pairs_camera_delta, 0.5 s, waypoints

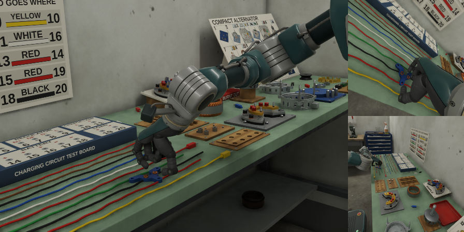R -40 125 906, 5 96 27, -72 -16 68, 29, tips 16 17 107, 16 77 108, 6 44 74, -10 40 66, -22 39 60. Base. Camera 368, -4 -96 -27

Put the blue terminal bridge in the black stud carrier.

position x=+1 y=+18 z=+5 grip=-1 thumb thumb_x=+0 thumb_y=+0 thumb_z=+0 index index_x=+0 index_y=+0 index_z=+0 middle middle_x=+0 middle_y=+0 middle_z=+0 ring ring_x=+1 ring_y=+0 ring_z=+0 little little_x=+0 little_y=+0 little_z=+0 | base forward=+0 left=+0 turn_left=+0.0
